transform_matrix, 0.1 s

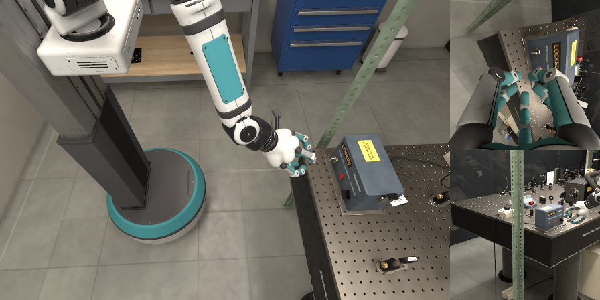R 638 -303 1006, 74 2 -68, 29 -91 29, 31, tips 0 -24 147, 22 -7 147, 14 19 147, -14 19 147, -22 -7 147. Camera 401 -654 1614, 2 54 -84, 100 -5 0
matrix: 0.614 0.286 0.736 0.638 0.405 -0.914 0.017 -0.303 0.678 0.288 -0.677 1.006; gripper: 0.031; thumb: 0.000 -0.024 0.147; index: 0.022 -0.007 0.147; middle: 0.014 0.019 0.147; ring: -0.014 0.019 0.147; little: -0.022 -0.007 0.147

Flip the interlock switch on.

matrix: 0.604 0.217 0.767 0.641 0.332 -0.943 0.005 -0.311 0.724 0.252 -0.642 1.007; gripper: 0.032; thumb: 0.000 -0.023 0.146; index: 0.022 -0.008 0.147; little: -0.022 -0.008 0.147
